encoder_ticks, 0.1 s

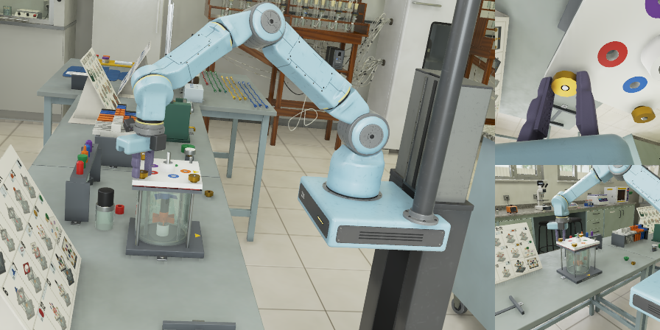R joints -2 48 25 81 -40 66 -118, 636 170 983, 0 0 -100, -74 -67 0, 25. Torso joints 565. Base. Camera 664 1474 1421, -19 -94 -29, -98 16 12
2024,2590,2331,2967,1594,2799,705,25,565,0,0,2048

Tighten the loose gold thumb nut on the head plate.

1981,2578,2266,2969,1656,2783,978,17,565,0,0,2048
